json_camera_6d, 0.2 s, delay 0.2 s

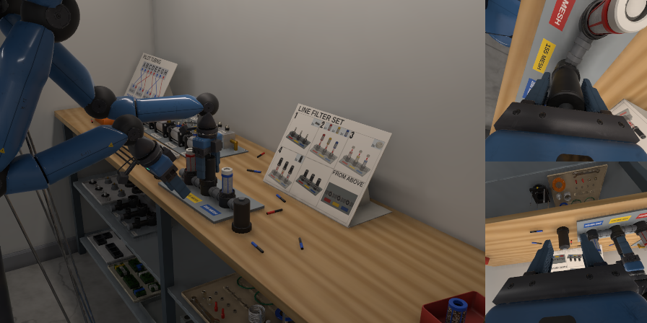R -169 71 1356, 46 65 60, -58 -29 76, 53. L -112 33 1675, 0 94 35, 60 -28 75, 60. Base. Camera 711, 0 -94 -35
{"right": {"position": [-0.169, 0.071, 1.356], "rotation": [-0.667, 0.702, -0.248, -0.585, -0.287, 0.759], "gripper": 0.053}, "left": {"position": [-0.112, 0.033, 1.675], "rotation": [-0.803, -0.214, 0.556, 0.595, -0.281, 0.753], "gripper": 0.060}, "base": [0.000, 0.000, 0.000]}

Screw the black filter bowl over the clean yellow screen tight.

{"right": {"position": [-0.169, 0.071, 1.356], "rotation": [-0.667, 0.702, -0.248, -0.585, -0.287, 0.759], "gripper": 0.053}, "left": {"position": [-0.112, 0.033, 1.675], "rotation": [-0.827, -0.202, 0.525, 0.562, -0.289, 0.775], "gripper": 0.037}, "base": [0.000, 0.000, 0.000]}
